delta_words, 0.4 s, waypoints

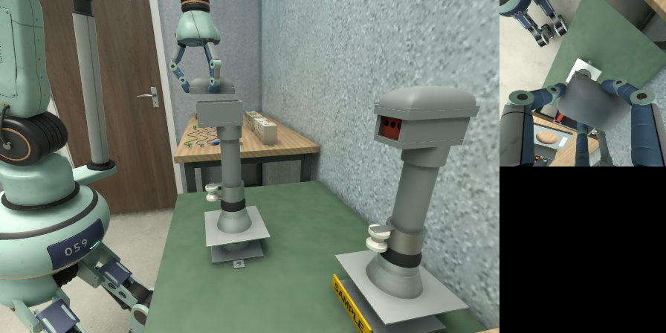R -110 13 583, 1 100 0, 98 -1 19, 62, tips 0 -36 145, 37 19 146, -36 19 146. Base. Camera 418, -1 35 94, 100 2 0

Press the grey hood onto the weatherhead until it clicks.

R right 18 up 4 near 66 tipaway 0 close 15t500525490i452482475m547482475 B500500500
